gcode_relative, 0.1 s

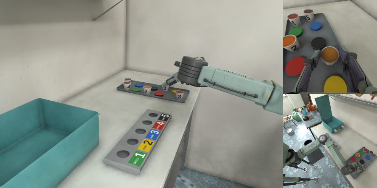R 881 -232 51, 78 1 -62, 1 -100 0, 47. Base. Camera 240 787 459, 59 -72 -38, -76 -65 5

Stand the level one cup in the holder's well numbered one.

G91 G1 X0.0 Y0.0 Z7.4 A0.0 B0.0 C0.0 S45.5
